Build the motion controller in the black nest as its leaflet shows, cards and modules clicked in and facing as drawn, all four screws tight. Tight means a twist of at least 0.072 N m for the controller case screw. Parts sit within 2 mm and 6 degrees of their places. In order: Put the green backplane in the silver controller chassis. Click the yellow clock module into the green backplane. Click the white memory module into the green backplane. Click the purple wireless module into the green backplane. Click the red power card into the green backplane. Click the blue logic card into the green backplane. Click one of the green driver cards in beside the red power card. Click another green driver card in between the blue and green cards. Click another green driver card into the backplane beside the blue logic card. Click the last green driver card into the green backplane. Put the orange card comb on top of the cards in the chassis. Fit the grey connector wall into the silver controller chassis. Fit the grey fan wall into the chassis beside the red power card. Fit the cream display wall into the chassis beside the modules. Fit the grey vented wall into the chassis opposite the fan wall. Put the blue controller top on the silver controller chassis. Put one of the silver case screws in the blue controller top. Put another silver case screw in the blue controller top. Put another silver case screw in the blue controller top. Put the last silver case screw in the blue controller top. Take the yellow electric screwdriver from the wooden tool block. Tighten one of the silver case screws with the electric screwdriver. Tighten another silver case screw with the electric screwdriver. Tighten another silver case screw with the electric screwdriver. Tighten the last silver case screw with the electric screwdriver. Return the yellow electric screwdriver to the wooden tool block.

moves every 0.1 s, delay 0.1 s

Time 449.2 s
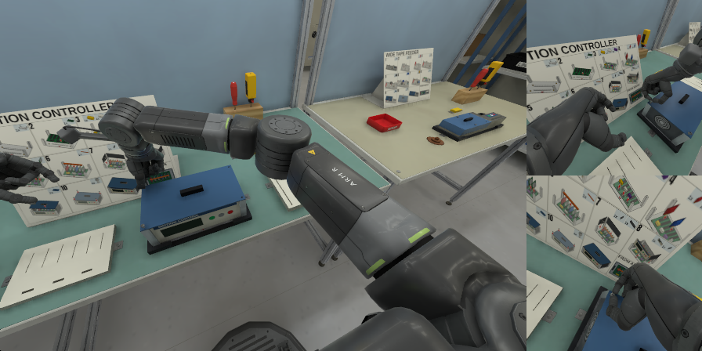C545 R420603341495594466463530588000t518536606i519555608m506544568r490541560l479540554e511554324 L378583322564577503505500400030t515485624i515422626m506456574r490460566l478462559e367553222

R502501500
hold
R501500499
hold
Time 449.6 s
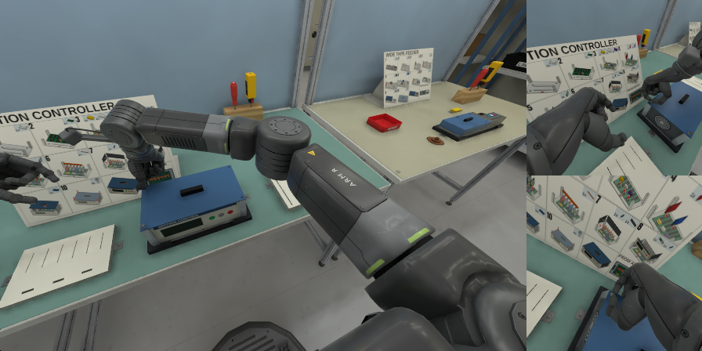C545 R420603341495594466463530588000t518536606i519555608m506544568r490541560l479540554e511555324 L378583322564577503505500400030t515485624i515422626m506456574r490460566l478462559e367553222

hold
hold
Rt500501500i500499500
Rt499500500i500499500
Rt500499500i500501500
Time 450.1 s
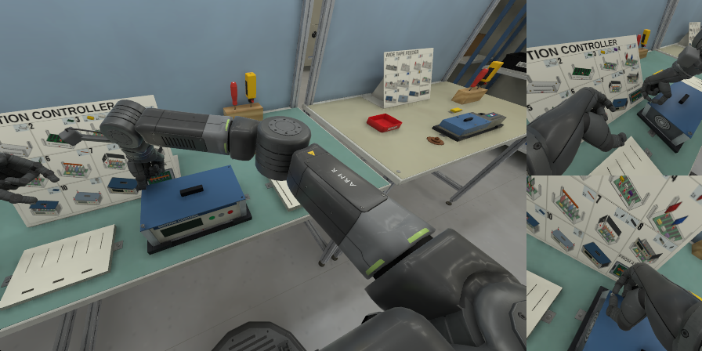C545 R420603341495594466463530588000t518536606i519555608m506544568r490541560l479540554e511555324 L378583322564577503505500400030t515485624i515422626m506456574r490460566l478462559e367553222

Rt500498500i500502500
Rt501497500i500503500
Rt500496500i499505500m500500501r500500501
Rt500498500i499505500m500500502r500500502l500500502
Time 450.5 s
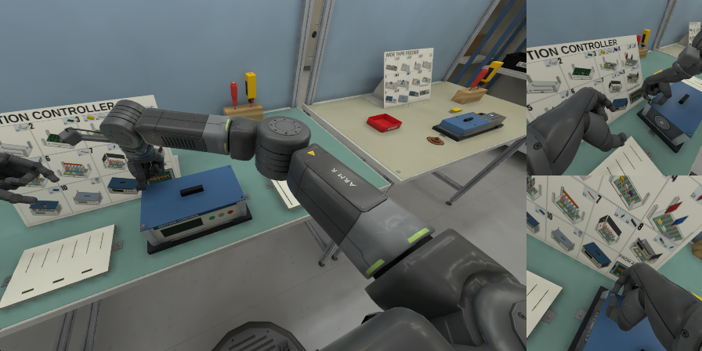C545 R420603341495594466463530588002t518533606i519557608m506544568r490541560l479540554e511555324 L378583322564577503505500400030t515485624i515422626m506456574r490460566l478462559e367553222

Rm500500502r500499504l500500503
R503494500m500500502r500499504
R504486502501500500500m500500502l500500502
R511483509502500500500m500500502r500500502
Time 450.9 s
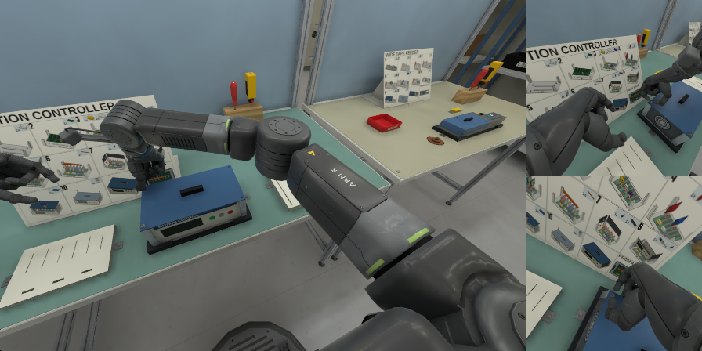C545 R420602342495594467463529588005t518532606i518561608m506544570r490540564l478540557e512553324 L378583322564577503505500400030t515485624i515422626m506456574r490460566l478462559e368553222

R522488519503500500500m500500502l500500501e518492509
R534497531505500500500m500500502e529496514
R543504539506500500500m500500502e536501516
R547510543506499499500m500500502l501499501e538506515
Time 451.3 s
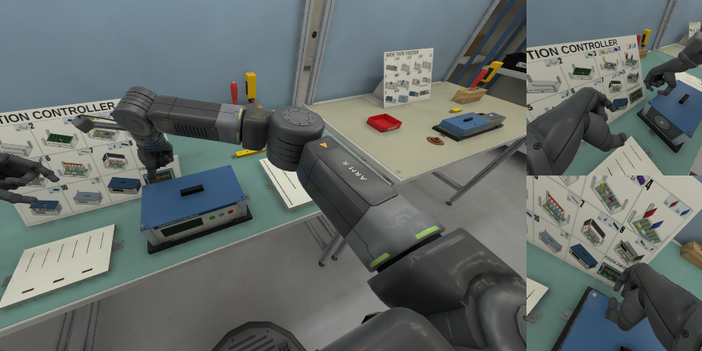C545 R430599351495596472464524590005t518532606i518562608m506543572r490540566l478540558e523552330 L378583322564577503505500400030t515485624i515422626m506456574r490460566l478462559e368553222

R548512544507499499500e539507513
R547512544507499500500e539507510
R547511544507500500500e538506507
R548512544507500499500e534507505
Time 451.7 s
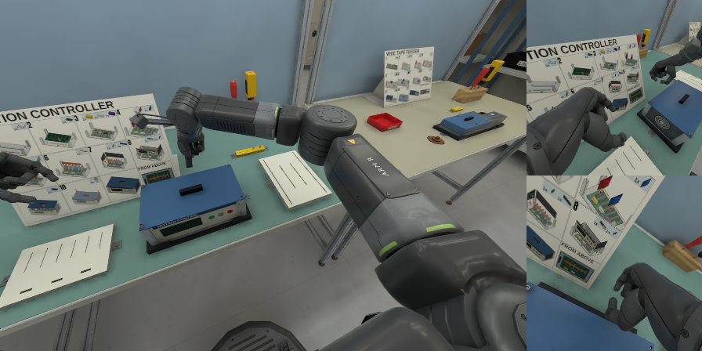C545 R449604370496598481462516591005t518532606i518562608m506543574r490540566l479539559e539554334 L378583322564577503505500400030t515485624i515422626m506456574r490460566l478462559e367553221

R547513543507499499500e533509503
R546512544507499500500e530508502
R547512544507500500500e527508501
R548512544508500500500e525508500
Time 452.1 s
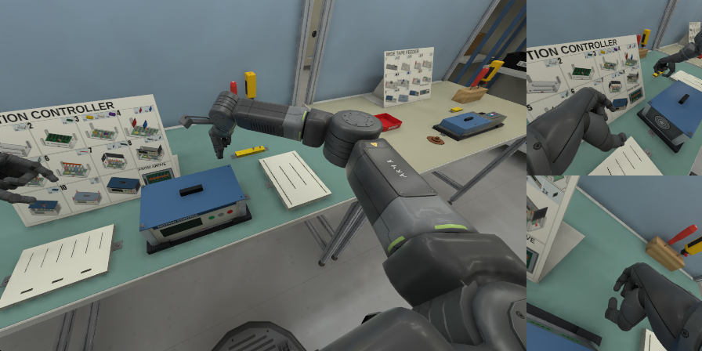C545 R468609389497600491462507592005t518532606i518562608m506543574r490540566l479539559e552557335 L378583322564577503505500400030t515485624i515422626m506456574r490460566l478462559e367553221

R547512543508499500500
R545512542507499499500
R541514538506500499500
R532514529505500500500
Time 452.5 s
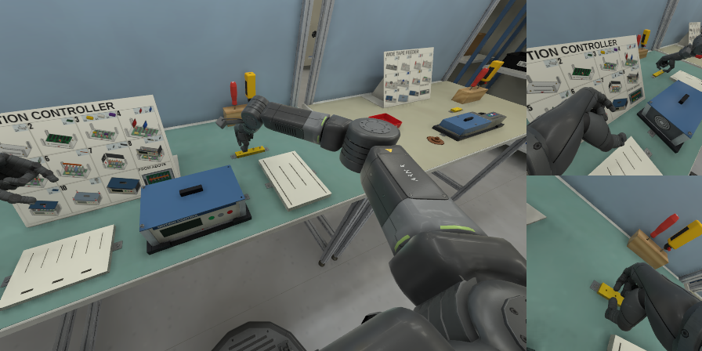C545 R487615407498600501461499592005t518532606i518562608m506543574r490540566l479539559e559562334 L378583322564577503505500400030t515485624i515422626m506456574r490460566l478462559e367553221

R520514517
R510510508502500500500
hold
hold
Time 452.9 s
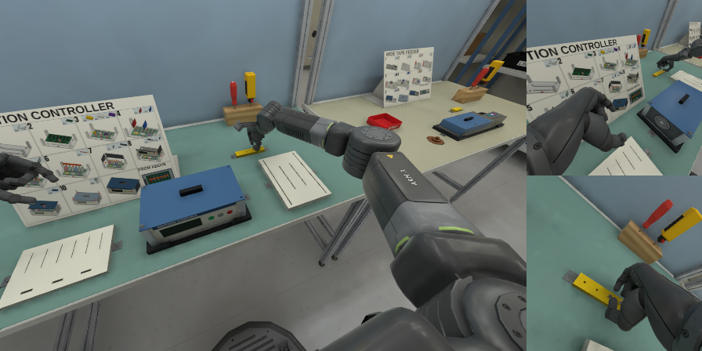C545 R494620414498600504461495592005t518532606i518562608m506543574r490540566l479539559e560564334 L378583322564577503505500400030t515485624i515422626m506456574r490460566l478462559e367553221

hold
hold
R501505500
R501509500t500502501i501497500
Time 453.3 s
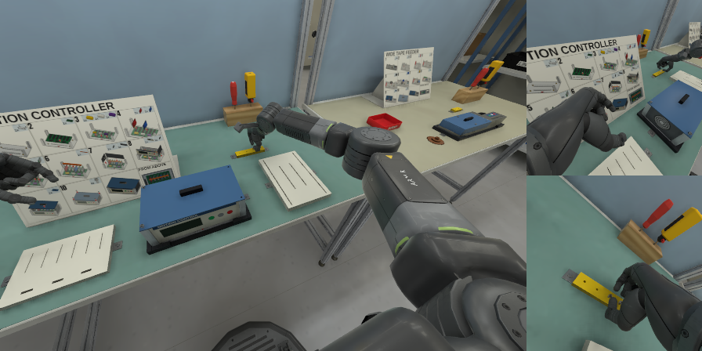C545 R494621414498600505461495592005t518532606i518562608m506543574r490540566l479539559e560565334 L378583322564577503505500400030t515485624i515422626m506456574r490460566l478462559e367553221

R501508499t500504501i501495500
Rt500504500i501495500
Ri500495500
Rt499502500i500495500
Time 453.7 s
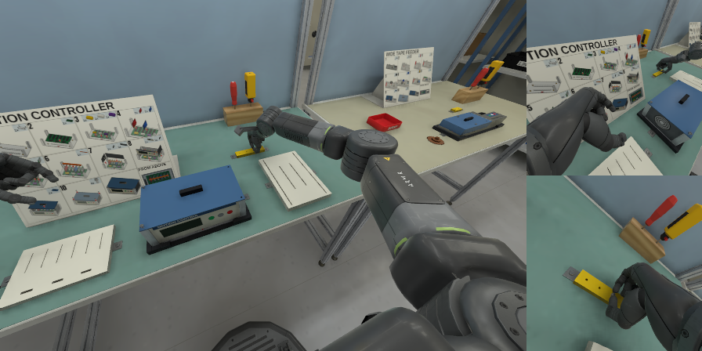C545 R494623414498600505461495592000t518536606i519557608m506543574r490540566l479539559e560566334 L378583322564577503505500400030t515485624i515422626m506456574r490460566l478462559e367553221

Rt500498499i500499499
Rt500501498i500498497m500500498r500500498l500500499
Rm500500497r500500497l500500497
Ri500497499m500500497
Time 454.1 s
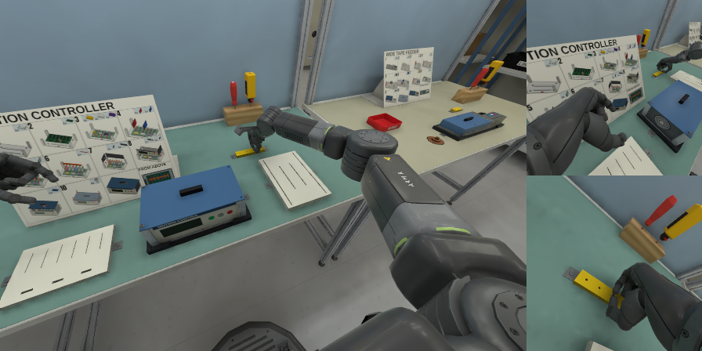C545 R494623414498600505461495592000t518535605i519555607m506543572r490540564l479539558e560566334 L378583322564577503505500400030t515485624i515422626m506456574r490460566l478462559e367553221

Rm500500497r500500497l501500497
Rm500500497r500500497l501501498
Rm500500497l500501498
Rm500500497r500501498
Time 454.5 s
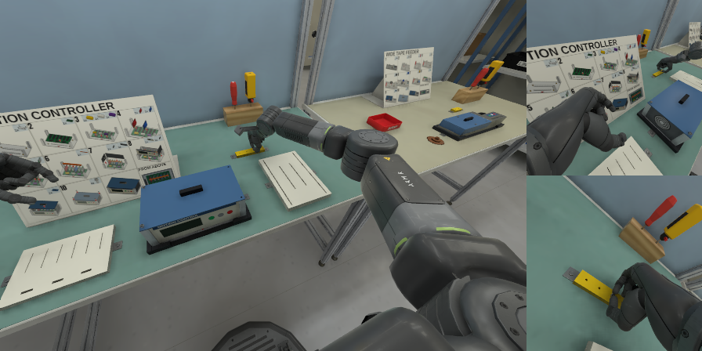C545 R494623414498600505461495592000t518535606i519554607m506544568r490540561l479540555e560566334 L378583322564577503505500400030t515485624i515422626m506456574r490460566l478462559e367553221

Rt500502499m500501498l500501499
R501499499
R501497499
R501495499
R501492500501501501500t501503499i501497499r500501499
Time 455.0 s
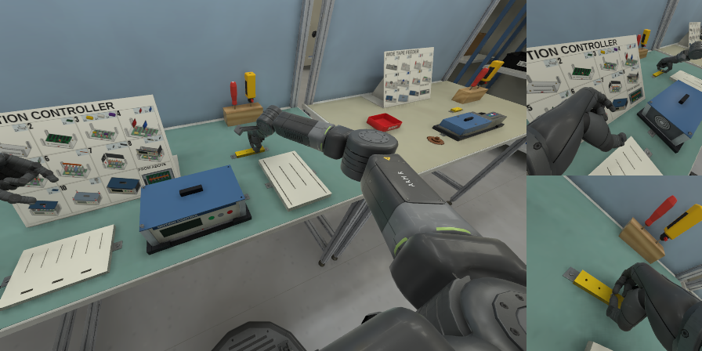C545 R494623414498600505461495592000t517535606i519554607m506544566r490541560l478541554e560566334 L378583322564577503505500400030t515485624i515422626m506456574r490460566l478462559e367553221

R501491500
R501492499500500500500
R501494499t500503499
Re499495501
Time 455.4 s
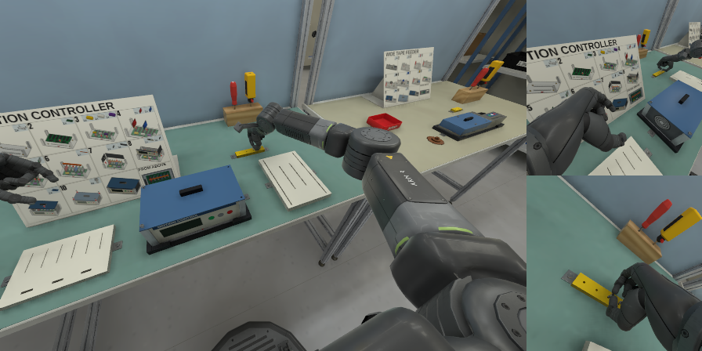C545 R494620414498600505461495592000t518535606i519554608m506544566r490542559l478541554e560564334 L378583322564577503505500400030t515485624i515422626m506456574r490460566l478462559e367553221

hold
hold
R501498499
hold
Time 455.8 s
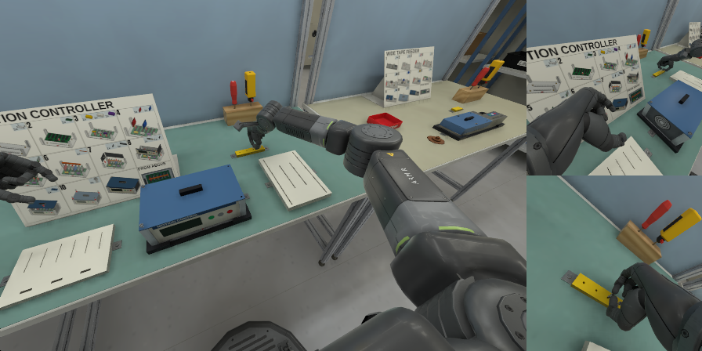C545 R494619414498600505461495592000t518535606i519554608m506544566r490542559l478541554e561563334 L378583322564577503505500400030t515485624i515422626m506456574r490460566l478462559e367553221

hold
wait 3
R500491498
R499482494
R495473482
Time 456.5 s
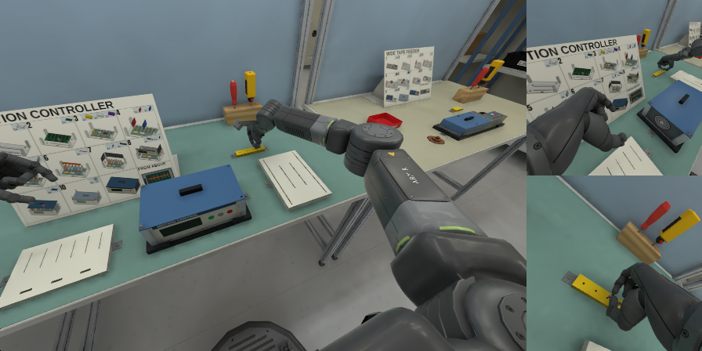C545 R494616413498600505462495592000t518535606i519554608m506544566r490542559l478541554e562561334 L378583322564577503505500400030t515485624i515422626m506456574r490460566l478462559e367553221

R490472469500500499500
R486473458501500498500
R483476452
R482479450500500498500e505485499
